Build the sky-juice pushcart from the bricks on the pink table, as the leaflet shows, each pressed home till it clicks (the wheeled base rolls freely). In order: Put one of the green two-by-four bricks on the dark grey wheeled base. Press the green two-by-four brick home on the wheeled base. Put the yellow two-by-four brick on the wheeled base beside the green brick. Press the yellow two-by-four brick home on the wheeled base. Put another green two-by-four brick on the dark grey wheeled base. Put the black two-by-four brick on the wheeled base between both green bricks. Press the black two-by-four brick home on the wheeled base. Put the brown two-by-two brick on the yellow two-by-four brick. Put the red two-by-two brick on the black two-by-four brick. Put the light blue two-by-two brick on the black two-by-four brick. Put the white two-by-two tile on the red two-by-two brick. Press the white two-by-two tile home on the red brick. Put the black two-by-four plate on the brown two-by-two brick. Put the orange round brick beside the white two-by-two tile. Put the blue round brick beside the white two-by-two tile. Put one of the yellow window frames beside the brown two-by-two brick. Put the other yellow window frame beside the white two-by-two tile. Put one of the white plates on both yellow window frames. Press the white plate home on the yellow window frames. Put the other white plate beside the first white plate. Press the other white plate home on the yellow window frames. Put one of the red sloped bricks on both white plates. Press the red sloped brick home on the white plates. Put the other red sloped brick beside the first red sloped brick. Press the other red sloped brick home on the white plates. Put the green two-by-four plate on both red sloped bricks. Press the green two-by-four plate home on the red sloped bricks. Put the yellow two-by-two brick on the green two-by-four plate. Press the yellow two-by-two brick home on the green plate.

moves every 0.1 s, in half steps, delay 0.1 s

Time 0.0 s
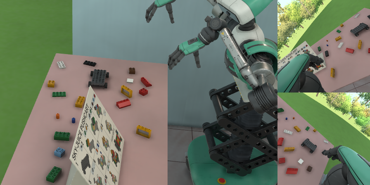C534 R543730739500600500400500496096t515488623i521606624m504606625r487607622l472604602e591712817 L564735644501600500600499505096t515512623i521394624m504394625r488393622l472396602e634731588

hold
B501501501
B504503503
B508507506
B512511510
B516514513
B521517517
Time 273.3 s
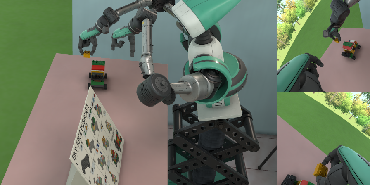C534 R461768717499600500400499500015t515526624i516567626m507545563r490542556l478541551e544723781 L500734663502600500588498452053t515500625i515407626m506456574r490460566l478461559e530720573

R546524509500498497500
R525526504
R511524503
R506518500
R503512500
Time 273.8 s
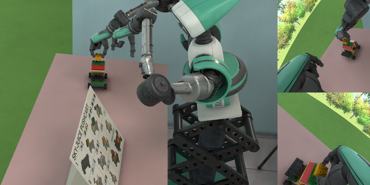C534 R472773720500600500400500499015t515526624i516567626m507545563r490543556l478541551e550726787 L500734663502600500588498452053t515500625i515407626m506456574r490460566l478461559e530720573

R501506501
hold
R500500500
hold
hold
R500504500500500503500
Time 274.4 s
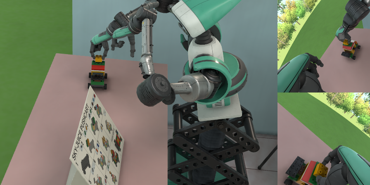C534 R472775720500600500400500499015t515526624i516567626m507545563r490543556l478541551e550726787 L500734663502600500588498452053t515500625i515407626m506456574r490460566l478461559e530720573

R500510503
R500514503e503502503
R500512500499500501500e501500501
Re500500500
R500500500
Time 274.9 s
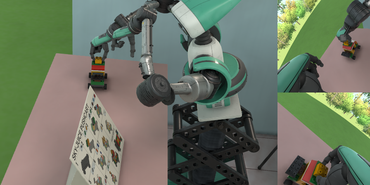C534 R472778720499600500400499499016t515526624i516567626m507545563r490543556l478541551e551727788 L500734663502600500588498452053t515500625i515407626m506456574r490460566l478461559e530720573

hold
hold
hold
R500502500
R500510500t503520495i502481494m500500501r500500501
R500520500t503524493i503477492
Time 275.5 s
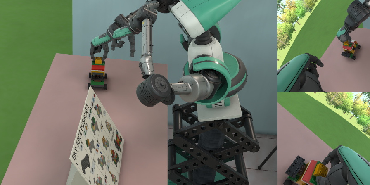C534 R472778720499600499400499499016t515525624i516567626m507545563r490543556l478541551e551727788 L500734663502600500588498452053t515500625i515407626m506456574r490460566l478461559e530720573

R500528500t503525492
R500532500
R501532501t502525492i503477492m500500499r500500499
R500532503
hold
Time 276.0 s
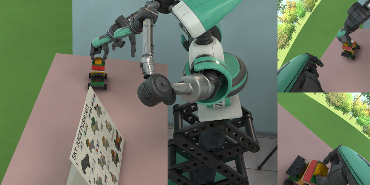C534 R472779720497600499400497499015t516526624i515567625m507545563r490543556l478541551e551728788 L501733662502600500588499452053t515500625i515407626m506456574r490460566l478461559e530720573

hold
R498520504
R498508504
R500506503
hold
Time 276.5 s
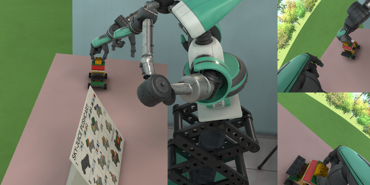C534 R472779720499600499400499499015t515526624i515566625m507545562r490543556l478541551e551728788 L500734662502600500588498452053t515500625i515407626m506456574r490460566l478461559e530720573

hold
hold
hold
hold
hold
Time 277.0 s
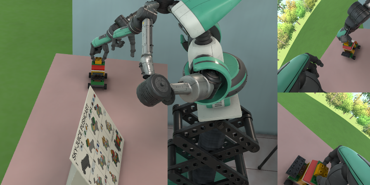C534 R472779720498600499400498499015t515526624i515566625m507545562r490543556l478541551e551728788 L500734663502600500588498452053t515500625i515407626m506456574r490460566l478461559e529720573

R500514500t503529490i505472489
R500520500t503531489i505471488
R501530501
R500538503
R500542503t501530489e499504499
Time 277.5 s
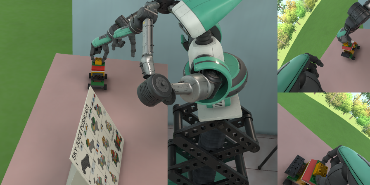C534 R472779720497600499400497499014t518526624i521566626m507545562r490543556l478541551e551728788 L501733662502600500588499452053t515500625i515407626m506456574r490460566l478461559e530720573

R498544504e497502497
R498544504e497510500
R500542506e497512500
R500526506e500510503
R500512506503500497500
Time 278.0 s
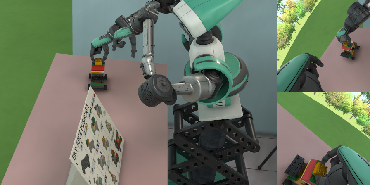C534 R472779719498600498400498499014t519526624i521566625m507545562r490543556l478541551e551727788 L501734662502600500588499452053t515500625i515407626m506456574r490460566l478461559e530720573

R500508503
hold
hold
hold
hold
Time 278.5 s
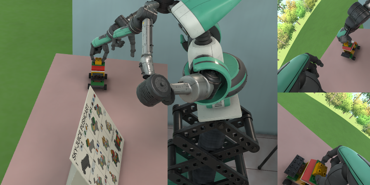C534 R472779720498600499400498499015t519526624i521566625m507545562r490543556l478541551e551727788 L500733663502600500588498452053t515500625i515407626m506456574r490460566l478461559e529720573

hold
R501506501t500516496i498484495
R500504500t500499500i500499500
R500504500i501501500
Rt500499500i501501500
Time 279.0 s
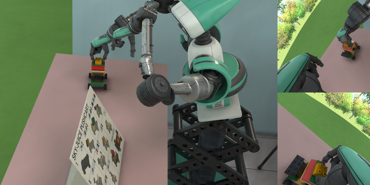C534 R472779720498600499400498499017t519524624i521567626m507545562r490543556l478541551e551727788 L500734663502600500588498452053t515500625i515407626m506456574r490460566l478461559e529720573

R501502501t500499500i501502500
R501500501t500498500i501502500
R500492500t498490500i499510500m500499504r500498504l500500502
R500482500t497487500i497516500m500498507l500499503
R500470500t497491500i495511500m500499508r500498507l501498506
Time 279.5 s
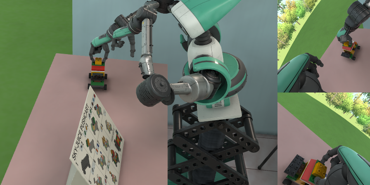C534 R472778720499600499400499499026t518518624i521574626m507544565r490542558l478541552e551727788 L500734663502600500588498452053t515500625i515407626m506456574r490460566l478461559e529720573

R501462501t498497500i495504499m500500506
R506460503m500500505r500500504l500500503
R510460508i498499500r500500502l500500502
R524448521r500500502l500500502e528482515
R541434536
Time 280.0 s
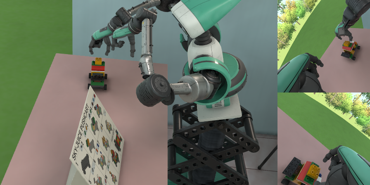C534 R473768721498600499400498499035t515512624i515582625m507543574r490541564l478540558e552725788 L500734663502600500588498452053t515500625i515407626m506456574r490460566l478461559e529720573

R552424548
R554428548r500500501
R548438543
R538452536
R527468524
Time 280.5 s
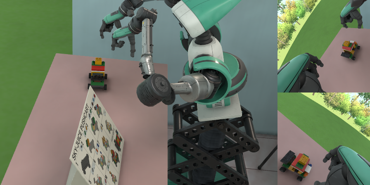C534 R485752732498600499400498499035t515512624i515581625m507543574r490540566l478540559e565723795 L500734663502600500588498452053t515500625i515407626m506456574r490460566l478461559e530720573

R518478516
R510488508
hold
hold
R500500500
hold
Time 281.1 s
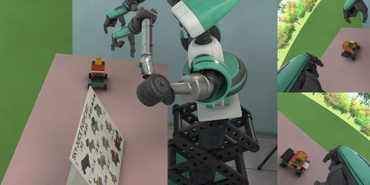C534 R489748735498600499400498499035t515512624i515581625m507543574r490541566l478540559e569724796 L500734663502600500588498452053t515500625i515407626m506456574r490460566l478461559e530720573

R500500500t500494500i500506500
R497502497500496497500t500489500i500511500
R496504493500492494500t500489500i500511500
R492508488500486492500
R491510484501482489500
R487514480502476485500
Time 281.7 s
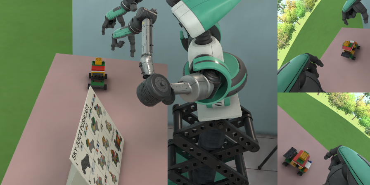C534 R488749733503600500400503492053t515501624i515593626m507543574r490541566l478540559e568724796 L500734663502600500588498452053t515500625i515407626m506456574r490460566l478461559e530720573

R484518474502472485500e468484483
R483522472504470483500e463486480
R486520472504470483500
R486524472504470483500
R486522475505474487500
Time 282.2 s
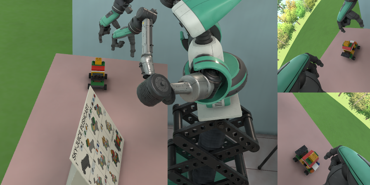C534 R485753727517598505407518468053t515500624i515593626m507543574r490541566l478540559e559721791 L500734663502600500588498452053t515500625i515407626m506456574r490460566l478461559e530720573

R489526483505480490500
R495526488505486493500
R497528494502492496500
R497524497
R500518500
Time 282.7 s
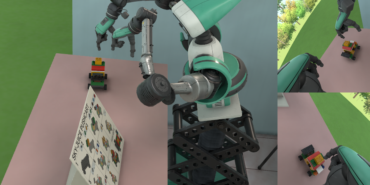C534 R482760724523597511414525456053t515500624i515593626m507543574r490541566l478540559e552721787 L500734663502600500588498452053t515500625i515407626m506456574r490460566l478461559e530720573

R501510499500500500500
R500504500
R500500500
hold
hold
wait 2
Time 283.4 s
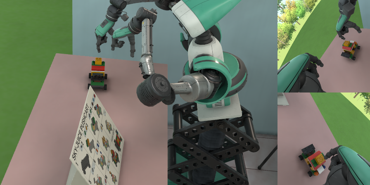C534 R482762724523597511414525456053t515500624i515593626m507543574r490541566l478540559e552723787 L500734663502600500588498452053t515500625i515407626m506456574r490460566l478461559e530720573

R500498500
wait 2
R500526500
R501552501
R501554501501500499500e501514504
R501534501e501504501
R503522500
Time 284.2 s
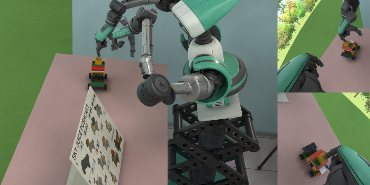C534 R482770724523597511414526456053t515500624i515593626m507543574r490541566l478540559e552725788 L500734663502600500588498452053t515500625i515407626m506456574r490460566l478461559e530720573

R506522500
R507524502
R506528503
R504530504
R504530504i501500500
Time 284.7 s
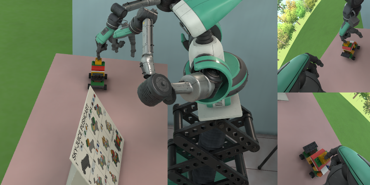C534 R483772724520597510413523456053t515500624i514593625m507543574r490541566l478540559e553726789 L500734662502600500588498452053t515500625i515407626m506456574r490460566l478461559e530720573

hold
R504526504
R503516503i502501500
R500504503
R499490501i502501501
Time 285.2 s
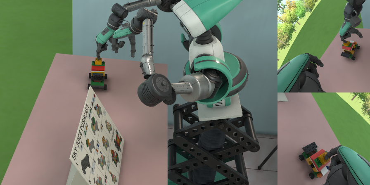C534 R483773724519598510413521456053t515500624i514593625m507543574r490541566l478540559e554726790 L500734662502600500588498452053t515500625i515407626m506456574r490460566l478461559e530720573

R499480501i501500501
R499480499
Ri499499500
hold
hold
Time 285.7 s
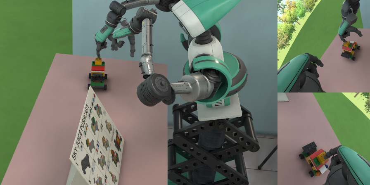C534 R482770724523597511414526456053t515500624i516594626m507543574r490541566l478540559e552725788 L500734663502600500588498452053t515500625i515407626m506456574r490460566l478461559e530720573

hold
hold
R503492500t500497500i500503500
R503484500t500492500i500508499
R501478501t500489499i500511498
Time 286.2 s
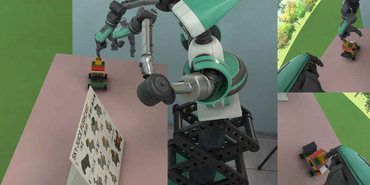C534 R482769724523597511414526456054t515499624i515594626m507543574r490541566l478540559e552725788 L500734663502600500588498452053t515500625i515407626m506456574r490460566l478461559e530720573

R504474504
R515456513e515486508
R527438524i500501500e529480511
R537426534
R542426537
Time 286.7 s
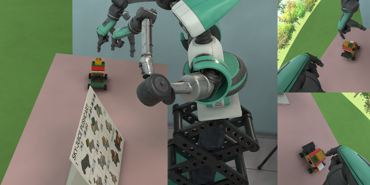C534 R485760726523597511414526456071t515489623i515605624m507543574r490541566l478540559e555722789 L500734663502600500588498452053t515500625i515407626m506456574r490460566l478461559e530720573

R543424539
R542430537
R538440533
R531452528
R522466521
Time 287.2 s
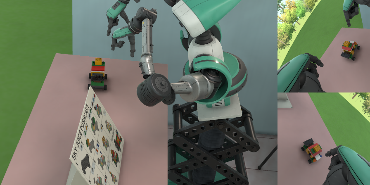C534 R496742736523597511414525456071t515488623i515605624m507543574r490541566l478540559e564720793 L500734663502600500588498452053t515500625i515407626m506456574r490460566l478461559e530720573

R515478513
R508488506
hold
hold
hold
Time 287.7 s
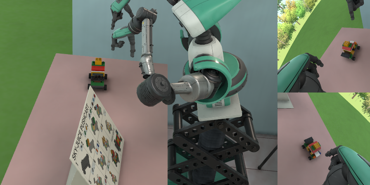C534 R499737739523597511414526456071t515488623i515605624m507543574r490541566l478540559e566720794 L500734663502600500588498452053t515500625i515407626m506456574r490460566l478461559e530720573

hold
hold
R499502499
hold
hold
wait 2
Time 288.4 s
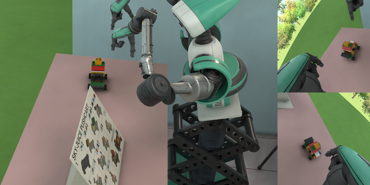C534 R499738739523597511414526456071t515488623i515605624m507543574r490541566l478540559e566720794 L500734663502600500588498452053t515500625i515407626m506456574r490460566l478461559e530720573

hold
hold
hold
hold
hold
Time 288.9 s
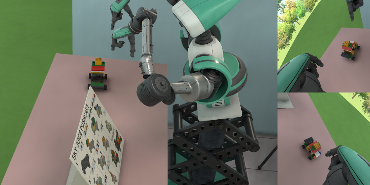C534 R499738739523597511414526456071t515488623i515605624m507543574r490541566l478540559e566720794 L500734663502600500588498452053t515500625i515407626m506456574r490460566l478461559e530720573

hold
hold
hold
hold
hold
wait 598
done
